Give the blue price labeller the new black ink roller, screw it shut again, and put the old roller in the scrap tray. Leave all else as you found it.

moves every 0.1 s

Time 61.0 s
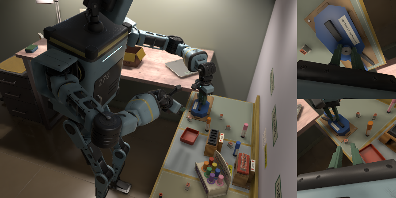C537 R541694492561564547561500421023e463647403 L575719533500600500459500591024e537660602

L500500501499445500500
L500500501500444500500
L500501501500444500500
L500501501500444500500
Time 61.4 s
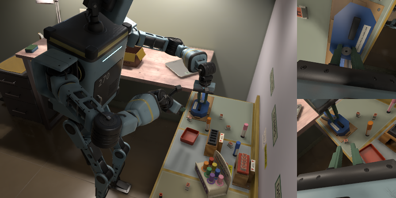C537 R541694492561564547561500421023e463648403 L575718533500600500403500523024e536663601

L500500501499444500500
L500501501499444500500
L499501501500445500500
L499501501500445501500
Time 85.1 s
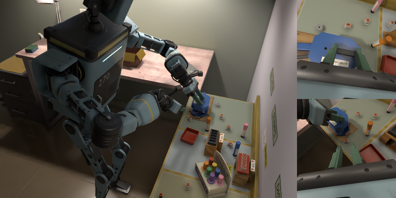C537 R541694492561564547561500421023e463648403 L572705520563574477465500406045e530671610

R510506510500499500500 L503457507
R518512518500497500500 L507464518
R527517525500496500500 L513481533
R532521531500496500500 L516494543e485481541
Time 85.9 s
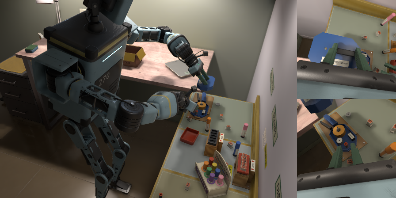C537 R563708514555564553569500427023e481652428 L582691547563574477465500406045e522656633

R522514521e513507532 L511500528
R514507512500499499500 L506499517
R506503504 L502500507
hold
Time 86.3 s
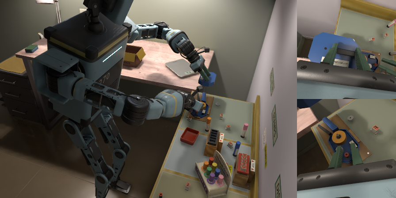C537 R569712520554564555571500430023e485654438 L586691556563574477465500406045e518652639

hold
hold
hold
R497507502
R495514503
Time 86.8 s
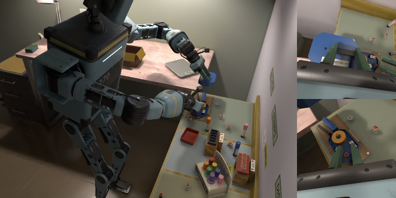C537 R569713520554564554571500429023e485655438 L586691556563574477465500406045e518652639

R495517503
R498515502e501502505
R499514501e502498506
R499511501e502499506
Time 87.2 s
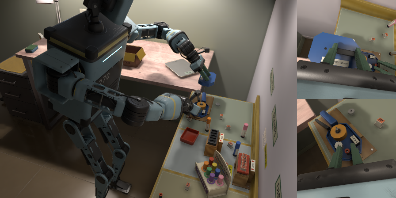C537 R568719521554564555571500429023e485657440 L586691556563574477465500406045e518652639

R499507500
R500503500
hold
hold
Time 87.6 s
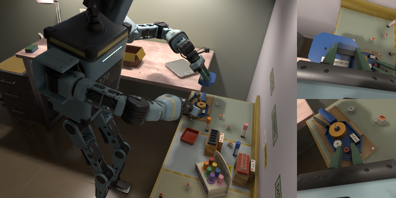C537 R568721521554564555571500429023e485657441 L586691556563575477465500406045e518652639

R500500500500500500484
hold
hold
hold
R500499500
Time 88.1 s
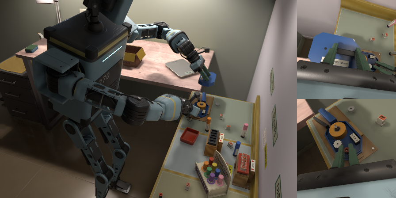C537 R568721521554564555571500429012e485657441 L586691556563575477465500406045e518652639

R500492500
R500484500
R500478498500502500500
R498476494500504501500
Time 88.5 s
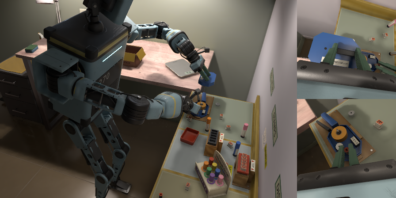C537 R568716521555564554570500428012e485654439 L586691556563574477465500406045e518652639

R492483479499506501500
R486493462499508501500
R482501451500509501500
R482502450500509500500
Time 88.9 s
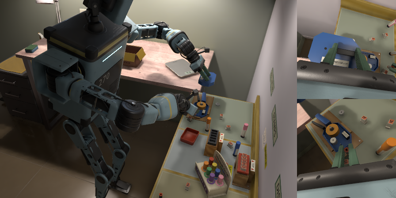C537 R564711509559565548563500422012e479653425 L586691556563575477465500406045e518652639

R482503450500509500500
R482503450500509501500
R482504452500509501500
R484503455499508500500
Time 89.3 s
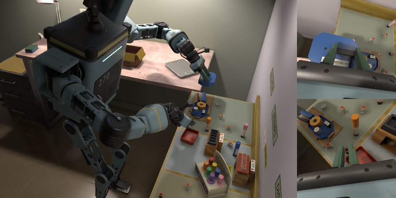C537 R555712485566565538550500413012e467655409 L586691556563574477465500406045e518652639

R487503465499507500500
R491502474500505501500
R496501487
R499500496
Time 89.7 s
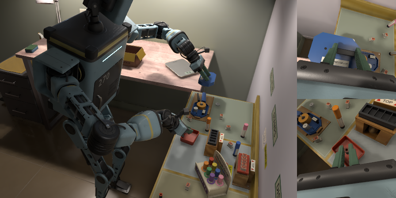C537 R551713473568565533543501410012e459656403 L586691556563574477465500406045e518652639

hold
hold
R502506503
R504512505
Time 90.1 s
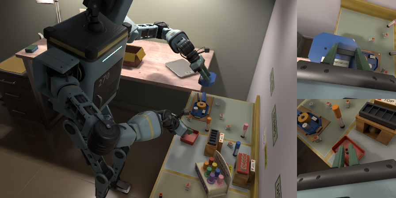C537 R552715474568566533544501410012e460656403 L586691556563574477465500406045e518652639

R503517504
R501517501
R500514499
R500509500
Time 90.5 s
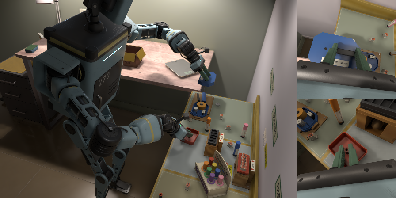C537 R552721474568566533544501410012e460660405 L586691556563575477465500406045e518652639

R500505500
hold
R500500500
hold
R500500500500500500512
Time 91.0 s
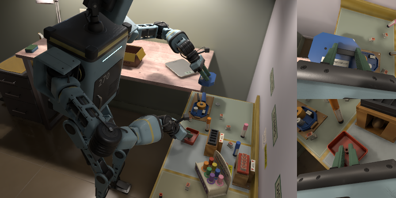C537 R552722474568566533544501410012e460661405 L586691556563574477465500406045e518652639

hold
hold
hold
R500498500
R500491500500501500500
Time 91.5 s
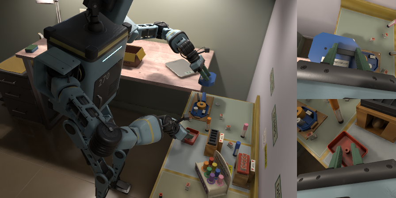C537 R552722474568566533544501410024e461661405 L586691556563575477465500406045e518652639

R500482498500502500500
R497474492500505500500
R492473482499510500508
R484482468499512500500
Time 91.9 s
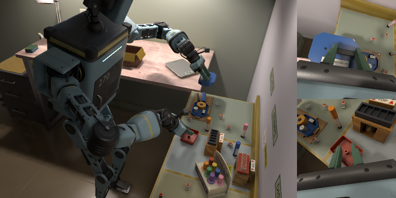C537 R551712471570566527536500407025e458657402 L586691556563574477465500406045e518652639

R478493456500513500500e465504477
R475500450500513500500
R474501450500512500500
R475499451500512499500
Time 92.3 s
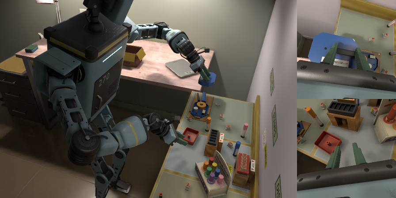C537 R541711450574565514518500402032e442658392 L586691556563574477465500406045e518652639

R475500451500513500500
R475500450500513500500
R474500450500513500500
R474500450500513500500
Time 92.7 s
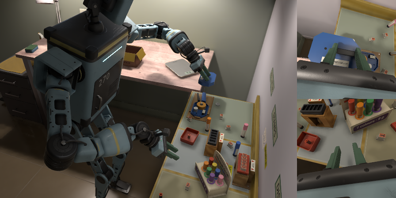C537 R531711432576565501501500400032e425656386 L586691556563574477465500406045e518652639

R474501450500513500500
R474500450499513500500
R475500451499512500500
R475502452500512500500
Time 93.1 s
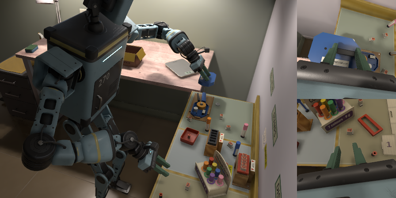C537 R519711407575565485480500402032e410652384 L586691556563574477465500406045e518652639

R477505456500512500500
R484511469500510500500
R492515484500507500500
R498511494500504500500
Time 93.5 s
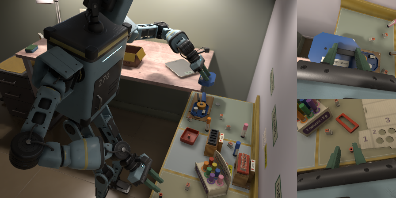C537 R512715394572565475466501406032e403651384 L586691556563575477465500406045e518652639

hold
hold
hold
R503505497500500501491
R506510494
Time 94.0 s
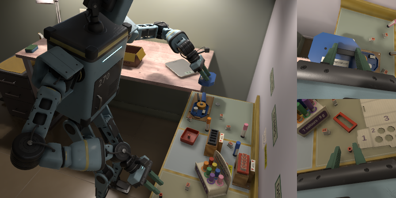C537 R512716393571565473465500406027e404652384 L586691556563574477465500406045e518652639

R506512494500500500500
R503512496
R501511498
R500510500
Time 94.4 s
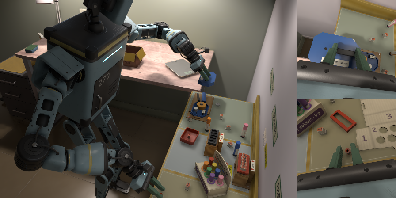C537 R514722391571565474465500406023e406654384 L586691556563575477465500406045e518652639

R500506500
R500502500
hold
hold
R500500500500500500484
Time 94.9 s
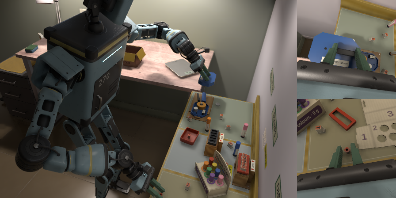C537 R514723391571565473465500406023e406655384 L586691556563574477465500406045e518652639

hold
hold
hold
R500494500
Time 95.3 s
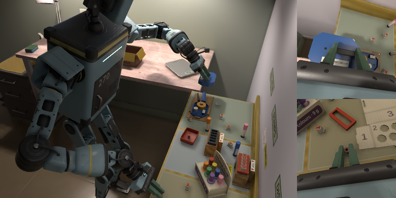C537 R514723391571565473465500406013e406655384 L586691556563575477465500406045e518652639

R500485500500499500500
R503475506500495500500
R507470516500491500500
R513474529500488500500e508489498
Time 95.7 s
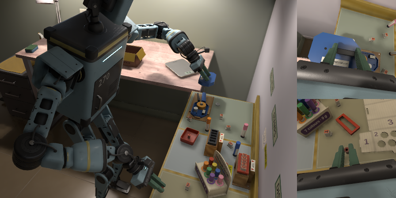C537 R515714394573565478471500404013e405651384 L586691556563574477465500406045e518652639

R519488542500487500500
R523497551500487500500
R523501553500488500500
R523500553500488499500
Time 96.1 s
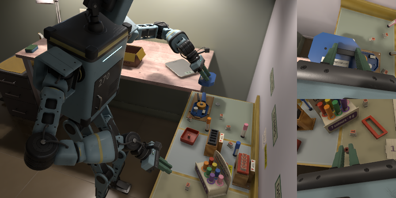C537 R524711414575565492490500401013e415653384 L586691556562575477465500406045e518652639

R523500553500488500500
R523501552501488500500
R523500553501488500500
R522500552500488500500
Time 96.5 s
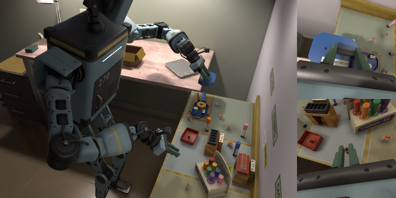C537 R534711437576565506508500400013e431657388 L586691556563575477465500406045e518652639

R522500552500488500500
R522500552500488500500
R523500553500487500500
R522500553500487499500
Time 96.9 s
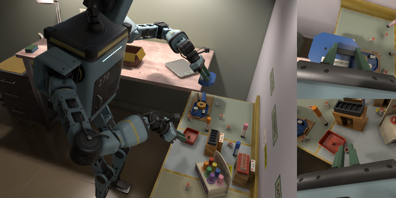C537 R543711460573565520526500403013e448659396 L586691556563575477465500406045e518652639

R522500553501488500500
R522500552501488500500
R522499551500488500500
R522500552500488500500
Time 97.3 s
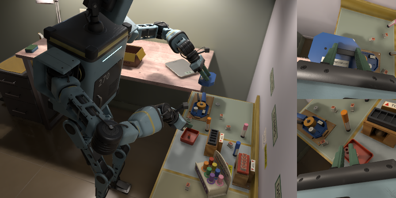C537 R553711483568565533543500410013e464659407 L586691556563575477465500406045e518652639

R522500552500488500500
R521500552500488499500
R521499552501488499500
R521500549501489500500
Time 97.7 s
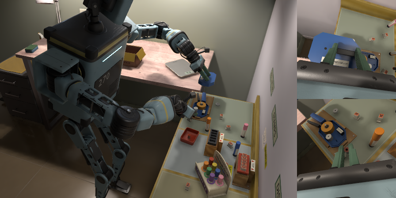C537 R561711503563565543557500418013e478655424 L586691556563575477465500406045e518652639

R520502545500489500500
R514508534500490500500
R507515519500493500500
R502515506500496499500
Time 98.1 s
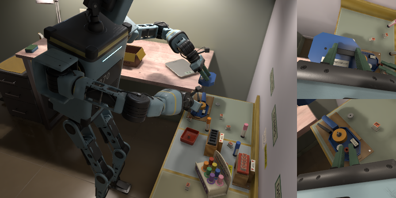C537 R568713520555565553569500428013e486652439 L586691556563575477465500406045e518652639

hold
R500502499500499500500
hold
hold
